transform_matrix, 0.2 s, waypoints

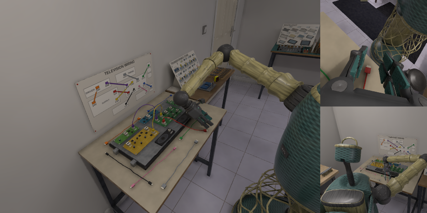R 496 -246 78, -70 -6 -72, -9 100 0, 40. Base. Camera 584 549 718, 20 -81 -55, -98 -20 -7
matrix: -0.712 -0.091 -0.696 0.496 -0.068 0.996 -0.061 -0.246 0.698 0.004 -0.716 0.078; gripper: 0.040
base: 0.000 0.000 0.000

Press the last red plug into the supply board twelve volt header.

matrix: -0.696 -0.091 -0.713 0.496 -0.064 0.996 -0.065 -0.246 0.715 0.001 -0.699 0.073
